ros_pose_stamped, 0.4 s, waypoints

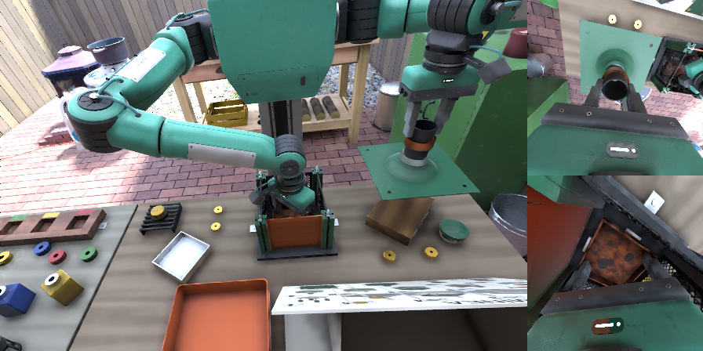R 475 5 851, 0 0 -100, -73 -69 0, 96. L 461 275 1085, 0 0 -100, 0 -100 0, 44. Base. Camera 912 -6 1392, -75 -8 -65, 0 99 -12
right_pose: {position: {x: 0.4745, y: 0.0049, z: 0.8506}, orientation: {x: -0.918, y: 0.396, z: 0.001, w: 0.001}}
right_gripper: {position: 0.0965}
left_pose: {position: {x: 0.4610, y: 0.2754, z: 1.0845}, orientation: {x: 1.000, y: 0.002, z: -0.002, w: 0.002}}
left_gripper: {position: 0.0436}
base: {forward: 0.0000, left: 0.0000, turn_left: 0.000}

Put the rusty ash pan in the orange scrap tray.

right_pose: {position: {x: 0.4746, y: 0.0047, z: 0.8592}, orientation: {x: -0.918, y: 0.396, z: 0.000, w: 0.002}}
right_gripper: {position: 0.1048}
left_pose: {position: {x: 0.4609, y: 0.2754, z: 1.0866}, orientation: {x: 1.000, y: 0.002, z: -0.001, w: 0.002}}
left_gripper: {position: 0.0336}
base: {forward: 0.0001, left: -0.0001, turn_left: 0.000}
